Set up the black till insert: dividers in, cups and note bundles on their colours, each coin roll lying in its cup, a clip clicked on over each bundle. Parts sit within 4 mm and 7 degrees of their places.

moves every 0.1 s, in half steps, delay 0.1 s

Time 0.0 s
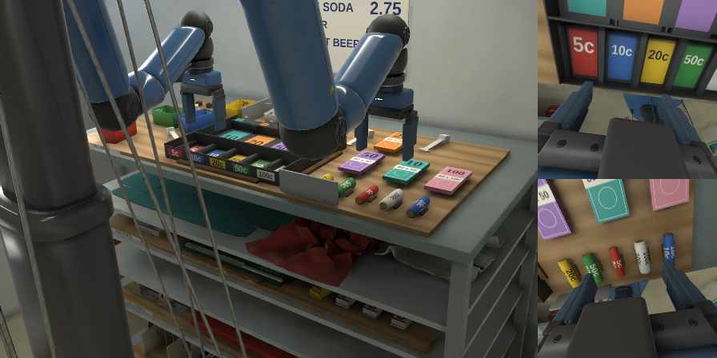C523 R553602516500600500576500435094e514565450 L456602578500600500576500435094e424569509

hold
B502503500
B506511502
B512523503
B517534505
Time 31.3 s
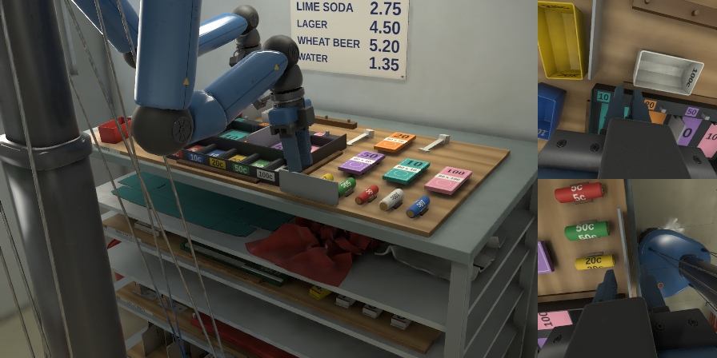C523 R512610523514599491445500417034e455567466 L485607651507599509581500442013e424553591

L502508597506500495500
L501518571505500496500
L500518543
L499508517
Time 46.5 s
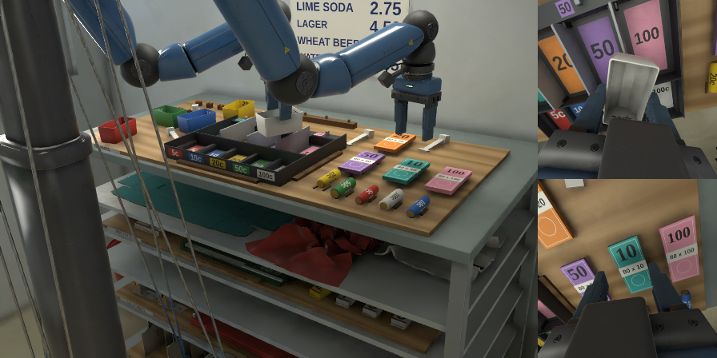C523 R576605550500600500567500425060e508560509 L501599578500600500547501412057e426561562

L499498429498464499500
L497500428500464500500
L496500429500464500500
L497502435500466500500
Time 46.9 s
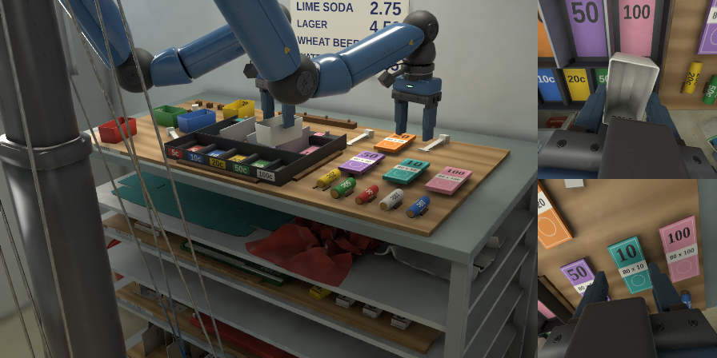C523 R576606550500600500567500426060e508560509 L501599562500600501569500428057e424562556

L500512454498476499500
L501518473498488499500
L500512487
L500504497499498502500
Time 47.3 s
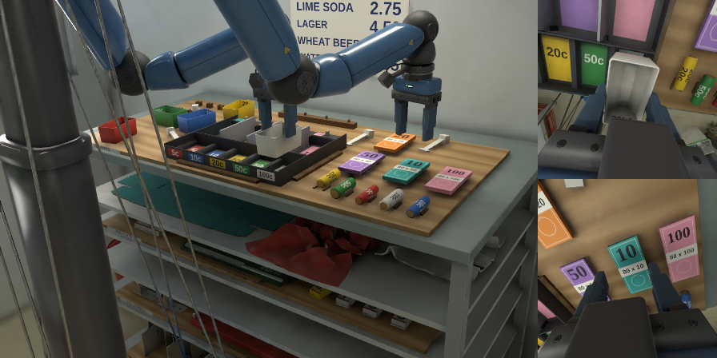C523 R576606550500600500567500426060e508560509 L501602553501600500580500439057e423563552

L499500502
L499498502500500500500
hold
hold
R498498499
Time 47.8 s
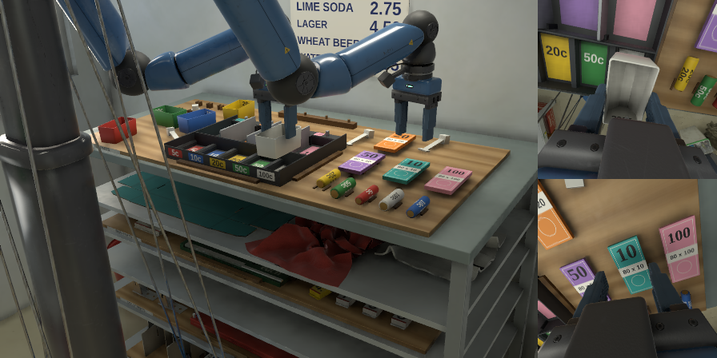C523 R576606550500600500567500426060e508560509 L501602553500600500580500440057e423563553

hold
R498500499
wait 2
L500502500
L501516498
L501530498
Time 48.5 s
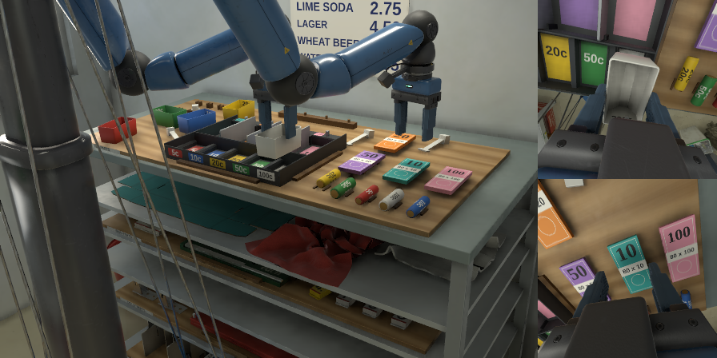C523 R576605549500600500567500426060e508560509 L501602553500600500580500440057e423563553

L500536500501498498500
L500536500
L498536499
L500532500
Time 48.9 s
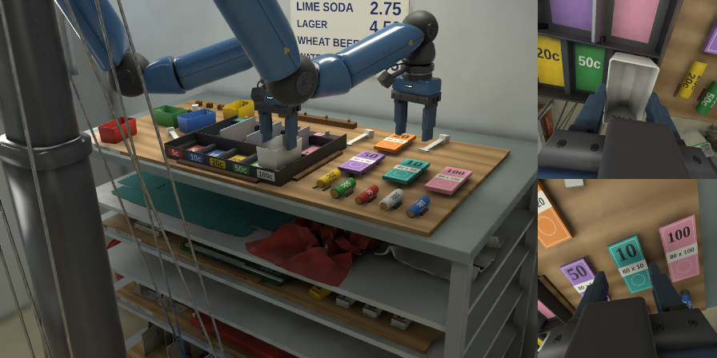C523 R576605549500600500567500426060e508560509 L501611553500600501580500441057e421564552

L500526500
L500518500
L500510500
hold
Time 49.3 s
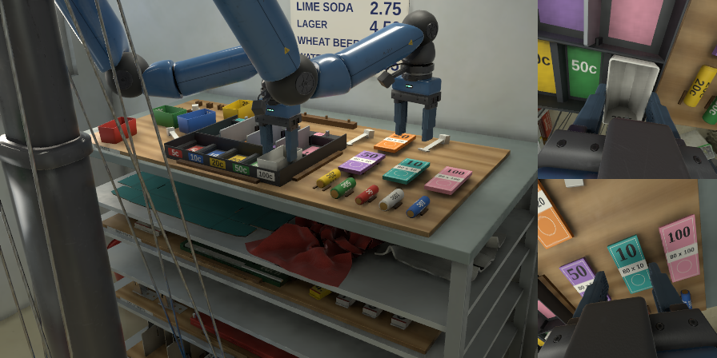C523 R576605549500600500567500426060e508560509 L501616553500600501580500441057e421564552

hold
L498500499500500500510
L498500499500500500505
L500500500
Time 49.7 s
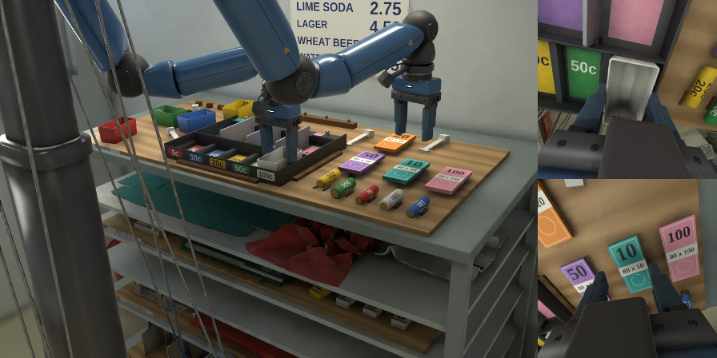C523 R576606549500600500567500426060e508560509 L501616553500600500580500441058e421564552

hold
hold
hold
R499500512500498500516 L499484502
